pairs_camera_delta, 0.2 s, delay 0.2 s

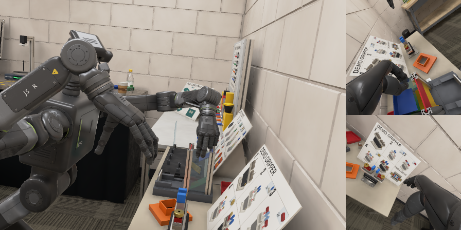R -104 83 684, -10 97 20, 99 12 -8, 96, tips 15 -12 123, 21 106 124, 4 106 125, -13 107 122, -28 104 102. L 99 139 1120, -11 98 17, 2 -17 99, 0, tips 15 -39 124, 24 -52 125, 6 -54 125, -10 -43 56, -22 -42 51. Base. Camera 524, 10 -97 -20

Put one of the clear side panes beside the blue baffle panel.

R: position x=+0 y=+0 z=+0 rotation rx=-0.1 ry=+0.0 rz=-0.1 | L: position x=-1 y=+4 z=+1 rotation rx=+0.1 ry=-0.5 rz=-0.1 thumb thumb_x=+1 thumb_y=-1 thumb_z=+0 index index_x=+0 index_y=+0 index_z=+0 middle middle_x=+0 middle_y=+0 middle_z=+0 ring ring_x=+0 ring_y=+1 ring_z=+0 little little_x=+0 little_y=+0 little_z=+0 | base forward=+0 left=+0 turn_left=+0.0
